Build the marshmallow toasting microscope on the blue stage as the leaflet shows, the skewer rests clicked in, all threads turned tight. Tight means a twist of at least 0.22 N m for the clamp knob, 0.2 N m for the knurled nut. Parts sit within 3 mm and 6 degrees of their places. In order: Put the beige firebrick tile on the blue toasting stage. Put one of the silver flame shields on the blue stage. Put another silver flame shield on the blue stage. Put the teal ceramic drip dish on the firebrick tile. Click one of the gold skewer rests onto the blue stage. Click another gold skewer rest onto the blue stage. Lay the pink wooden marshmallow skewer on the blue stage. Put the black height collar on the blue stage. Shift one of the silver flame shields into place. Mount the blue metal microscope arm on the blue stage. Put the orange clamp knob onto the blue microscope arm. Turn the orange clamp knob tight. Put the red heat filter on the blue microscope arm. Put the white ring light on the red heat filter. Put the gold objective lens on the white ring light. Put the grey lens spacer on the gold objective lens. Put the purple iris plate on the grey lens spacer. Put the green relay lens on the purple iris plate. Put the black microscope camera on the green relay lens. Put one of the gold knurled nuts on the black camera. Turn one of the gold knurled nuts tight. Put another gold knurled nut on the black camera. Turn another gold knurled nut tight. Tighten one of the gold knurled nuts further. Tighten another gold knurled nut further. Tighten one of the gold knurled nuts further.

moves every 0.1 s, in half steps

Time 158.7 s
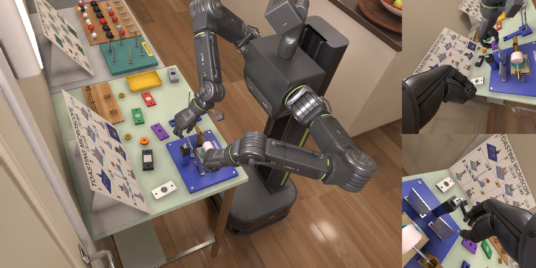C549 R502727444496598521414507449016t512525605i520554605m505554605r492534555l482533550e516646514 L525709393500600500592500461000t512465604i520458605m505458605r492465551l482466546e618679377

R521518506507520502500e492528475
hold
hold
hold
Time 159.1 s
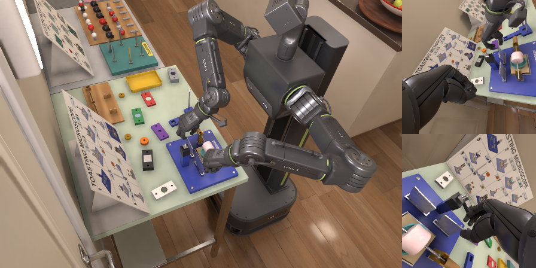C549 R505730444497597524410508457016t512525605i520554605m505554605r492534555l482533550e516649511 L525709393500600500592500461000t512465604i520458605m505458605r492465551l482466546e618680377

hold
hold
R503518501e487520492
R503536501e475538487
R502550499e464552486
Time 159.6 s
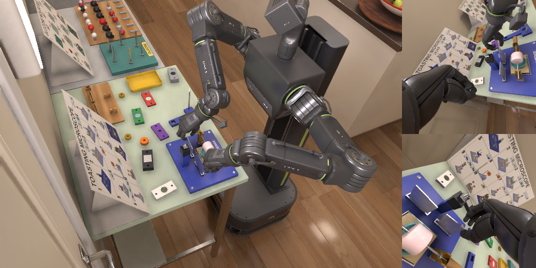C549 R505732444497597524410508457016t512525605i520554605m505554605r492534555l482533550e514651511 L525709393500600500592500461000t512465604i520458605m505458605r492465551l482466546e618680377

R503550501500500500500e464556486
R503536501e474542489
hold
R501506504500500500500
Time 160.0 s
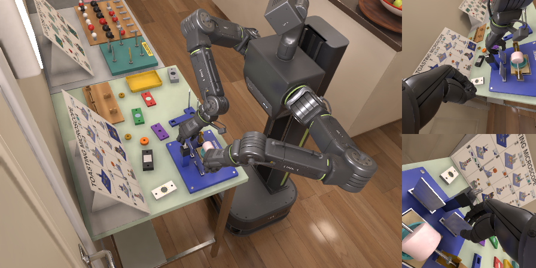C549 R505738444497597525410508457016t512525605i520554605m505554605r492534555l482533550e510658509 L525709393500600500592500461000t512465604i520458605m505458605r492465551l482466546e618679377

hold
R501500504
R501500502
Rt500504500i500498500m500497500
Rt500506500i500496500m500495500
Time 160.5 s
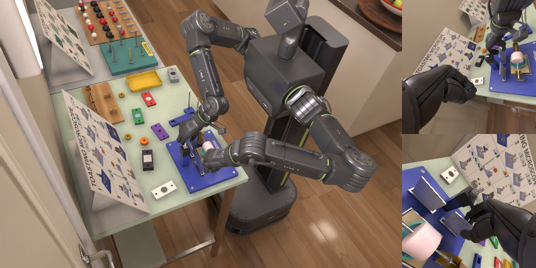C549 R505739444497597525410508457015t512526605i520554605m505553606r492534555l482533550e509659509 L525709393500600500592500461000t512465604i520458605m505458605r492465551l482466546e618679377

Ri500496500m500494500
Rt500505500i500496500m500494500
Rt500505500i500496500m500494500
Rt500505500i500495500m500494500
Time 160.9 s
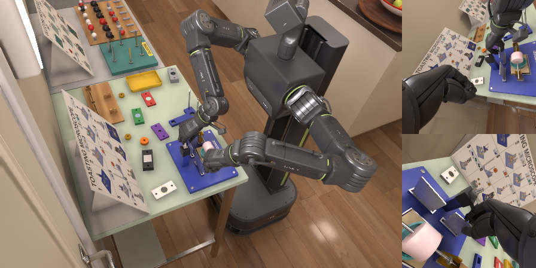C549 R505739444497597525410508457003t513532605i520549605m505546606r492534555l482533550e509659509 L525709393500600500592500461000t512465604i520458605m505458605r492465551l482466546e618679377

R501494504t500501500i500495500m500499499
R501476504498500501500t500500499i500495500e495498510
R502454506494500500500t500506498i499499499m500496498e502478520
R501432510484500501500t501510497i499499499m500494498r500500498l500500498e510454539
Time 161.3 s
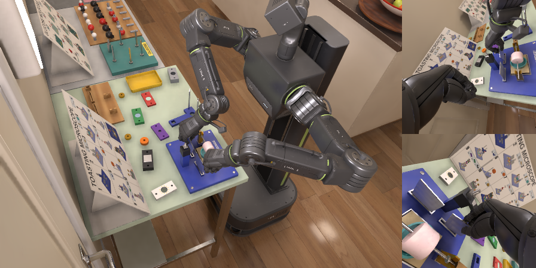C549 R505736444497597524410508457001t512532605i520544606m505545605r492534555l482533550e509658510 L525709393500600500592500461000t512465604i520458605m505458605r492465551l482466546e618679377

R502418514471500503500e510444558
R503418518463500503500i499498499r500500497e503448570
R505432517461500502500t500508498i499496499l501500498e497462570
R505474515469500501500r500500498
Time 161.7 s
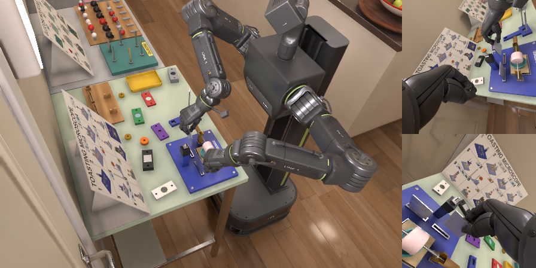C549 R506724446495600507410499457000t513533605i520546606m506544606r492534552l482533548e510649521 L525709393500600500592500461000t512465604i520458605m505458605r492465551l482466546e618679377

R503512510479500500500
R502524506m499496498r500501498l500501498
R501518504
hold
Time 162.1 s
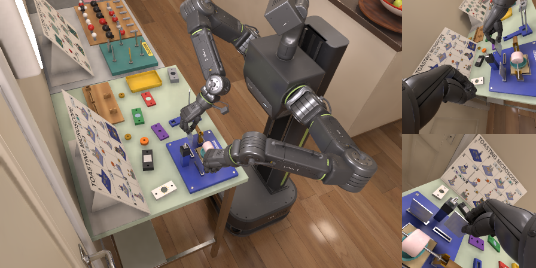C549 R506726446495600498410495457000t513533605i520546606m506544606r492534550l482534545e509649523 L525709393500600500592500461000t512465604i520458605m505458605r492465551l482466546e618679377

hold
hold
hold
R501512502497496499500
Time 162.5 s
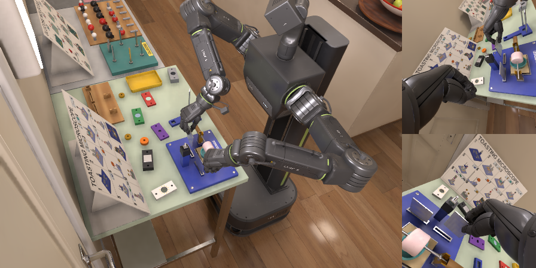C549 R506726446495600498410495457000t513533605i520546606m505544606r492534550l482534545e508650523 L525709393500600500592500461000t512465604i520458605m505458605r492465551l482466546e618679377

R499522503495494497500
R499532503494490495500
R499536504492490496500e473534508
R499536504492490496500e468540510
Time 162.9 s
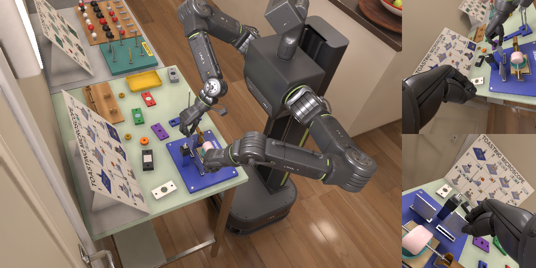C549 R506731446497600495412495453000t513533605i520546606m505544606r492534550l482534545e506652524 L525709393500600500592500461000t512465604i520458605m505458605r492465551l482466546e618679377

R501536504492490496500e466544511
R501534502492490496500
R501532504
R501528504
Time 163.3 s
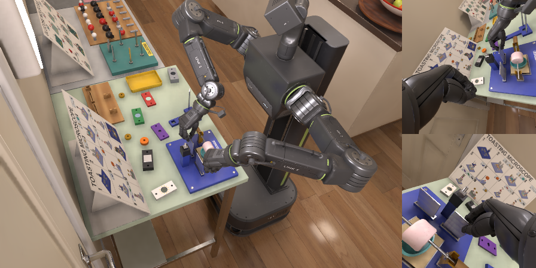C549 R506737446500600491414495449000t513533605i520546606m505544606r492534550l482534545e501658525 L525709393500600500592500461000t512465604i520458605m505458605r492465551l482466546e618679377

R501522504499498498500t499508497m500497499r500501499e484530501
R501520502e482534502
R501518502e482536502
hold
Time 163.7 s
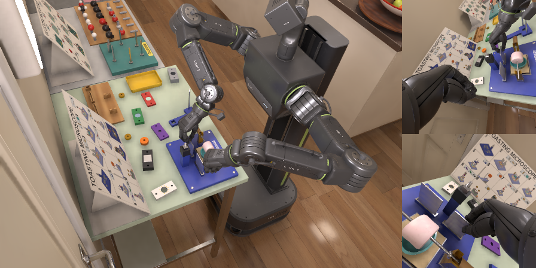C549 R506740446500600491415496448000t512533605i520546606m506545606r492535549l482534545e499663525 L525709393500600500592500461000t512465604i520458605m505458605r492465551l482466546e618680377

hold
hold
hold
Rt500505499i499497499
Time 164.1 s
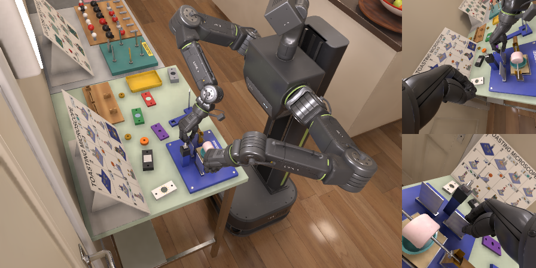C549 R506740446500600491415496448000t512533605i520546606m506545606r492535549l482534545e498665525 L525709393500600500592500461000t512465604i520458605m505458605r492465551l482466546e618680377

Rt500502500i500499500m500499500
Rt500499500i500501500m500501500
Ri500502500m500502500
Rt500498500i500502500m500502500
Rt500498500i500503500m500503500
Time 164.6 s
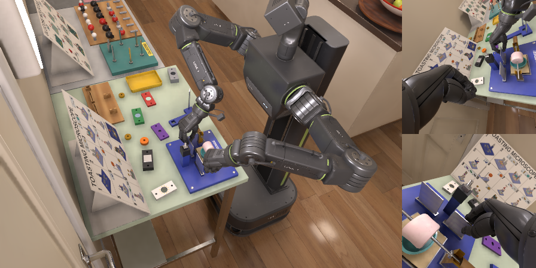C549 R506741446501600491415496448004t512531605i520548606m506547606r492535549l482534545e498665526 L525709393500600500592500461000t512465604i520458605m505458605r492465551l482466546e618680377

Rt500495500i500505500m500506500r500500501l500500501
Rt500490499i500510499m500511499r500500502l500499502
Rt500486499i500514499m500514499r500500503l500498502
Rt500484499i500515499m500515499r499500503l500499502
